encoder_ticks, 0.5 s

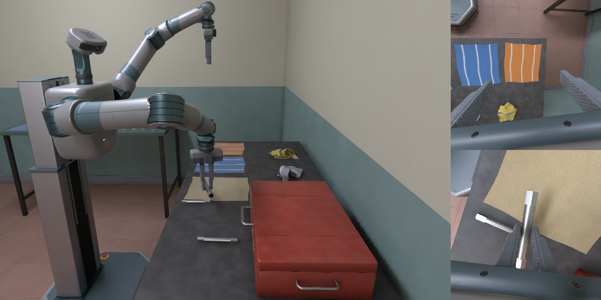R joints 100 23 -115 107 -87 68 -27, 557 -76 64, -1 0 -100, 95 31 -1, 21. L joints 157 45 -138 68 -66 116 -166, 519 547 568, -3 21 -98, -14 97 21, 128. Torso joints 659. Base. Camera 685 -1274 625, -4 95 -31, 100 4 -1
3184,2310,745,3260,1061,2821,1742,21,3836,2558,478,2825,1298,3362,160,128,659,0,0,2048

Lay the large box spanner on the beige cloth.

3161,2137,779,3131,1096,2834,1987,0,3836,2559,478,2828,1298,3361,163,128,660,0,0,2048
